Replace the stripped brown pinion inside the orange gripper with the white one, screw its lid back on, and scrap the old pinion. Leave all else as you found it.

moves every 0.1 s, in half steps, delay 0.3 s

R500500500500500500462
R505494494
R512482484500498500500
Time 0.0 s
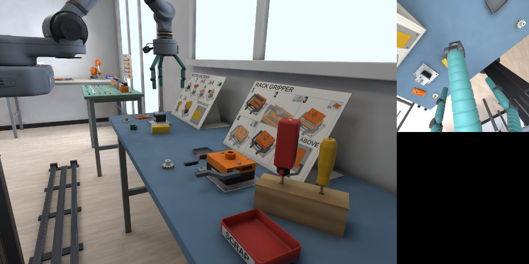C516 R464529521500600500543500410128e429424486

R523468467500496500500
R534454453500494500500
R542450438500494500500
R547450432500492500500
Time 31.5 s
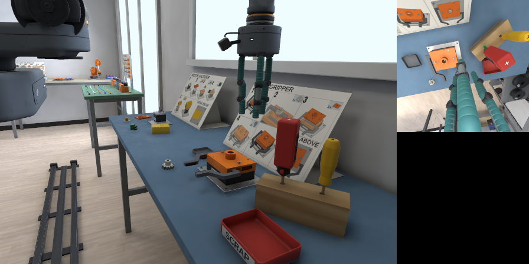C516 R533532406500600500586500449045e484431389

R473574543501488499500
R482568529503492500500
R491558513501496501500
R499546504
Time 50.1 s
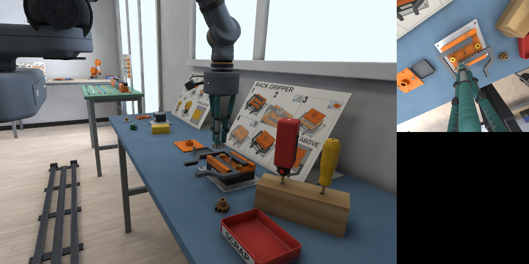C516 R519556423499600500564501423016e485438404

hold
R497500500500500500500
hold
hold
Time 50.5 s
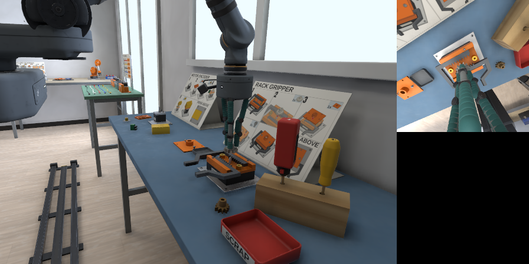C516 R524558422500600500564500423016e487442403

hold
R501504501500498500500
R501510501500496500500
R500512500
R503510500500496500500
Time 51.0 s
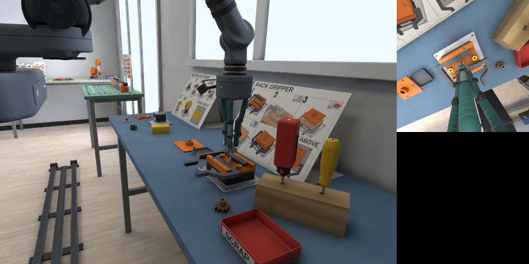C516 R524558422500600500565500424016e488442404

R501510499
R500512500
R500512500
R500510500
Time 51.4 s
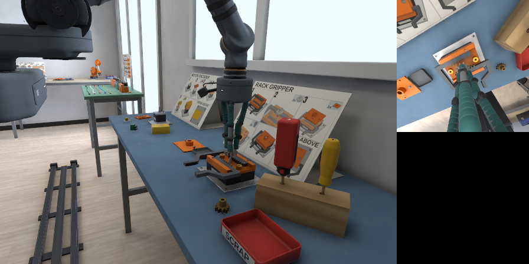C516 R524561422500600500567500425016e489444404

R500510500
R500512500
R500512500
R500510500
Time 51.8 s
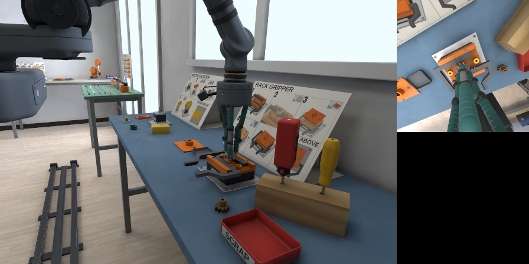C516 R524563422500600500566500425016e489445404

R500510500
R500512500
R500512500
R500510500
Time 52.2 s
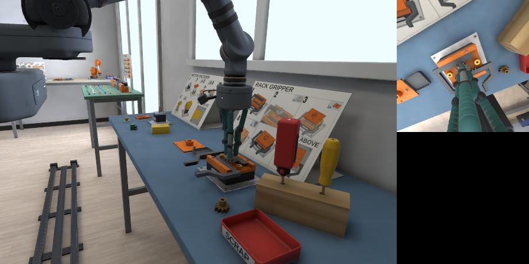C516 R524566422500600500567500425016e490447405

R500506500
hold
hold
R500502500500500500518
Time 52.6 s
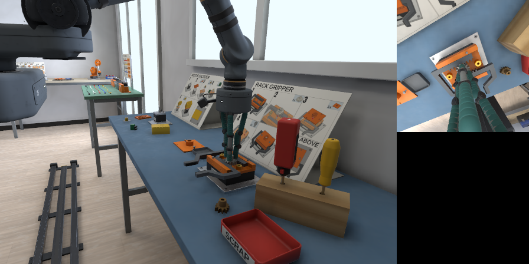C516 R524568422500600500567500425016e491448405

hold
hold
hold
hold
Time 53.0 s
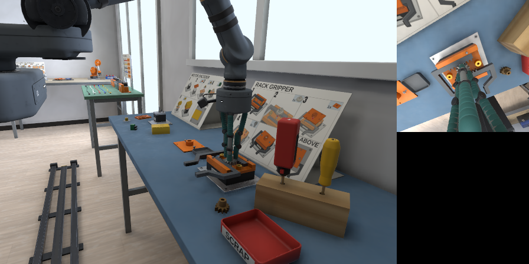C516 R524568422500600500567500425022e491449405

hold
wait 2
R500484500
R500466503
R499454504500498500500
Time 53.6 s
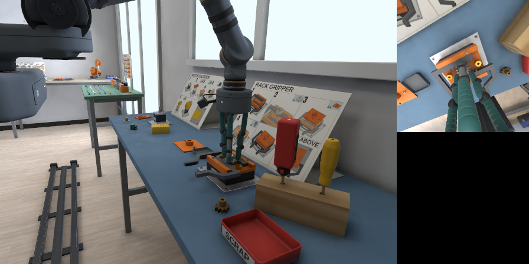C516 R524568422500600500567500425034e491448405

R494454510500496500509
R485470532500494500500
R472490556500490500500
R464504577499486501500
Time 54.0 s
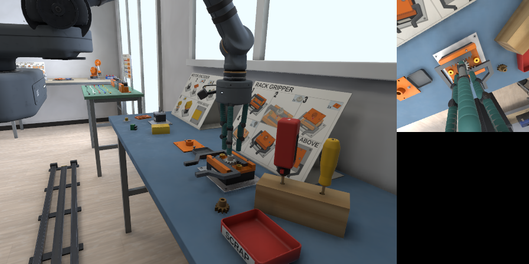C516 R523559423500600500568500426035e488442404

R459512589499482501500
R456514592500482500500
R455514591501484499500
R455514591501484499500
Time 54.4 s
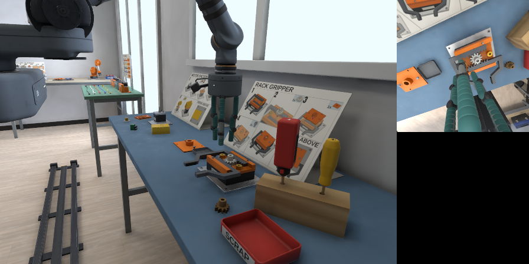C516 R517559436500600500573500432043e484442411

R457514590500482500500
R456514592500482500500
R456514592500482500500
R456514592503482500500
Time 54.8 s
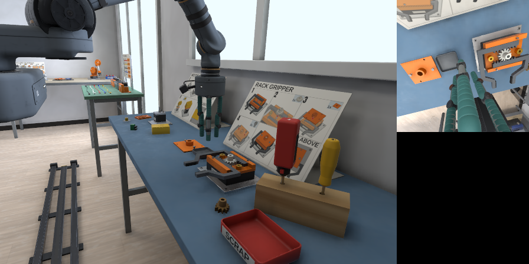C516 R507562456500600500582500442043e478446425

R457514590503482500500
R461516583500484500500
R466518572500486500500
R477524547503492500500
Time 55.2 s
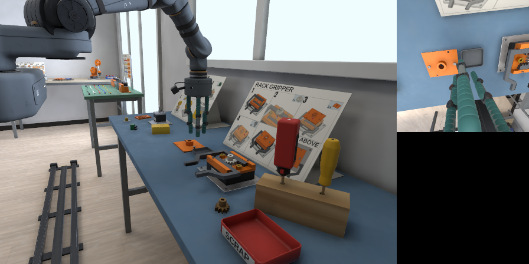C516 R497565479500600500590500456043e469455442

R490526523503496500500
R499516507
R500504503
hold
